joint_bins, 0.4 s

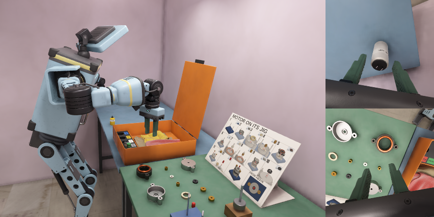R joints 113 78 -89 106 92 -95 -12, 424 -454 246, 0 -1 -100, -64 77 0, 36. L joints 116 114 -122 67 92 -51 22, 118 840 62, 10 23 -97, -92 40 0, 53. Torso joints 462. Base. Camera 291 -1415 642, 18 94 -28, 98 -17 5

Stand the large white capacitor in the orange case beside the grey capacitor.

127 128 127 127 128 129 128 83 141 127 115 123 125 130 127 122 129 128 128 128
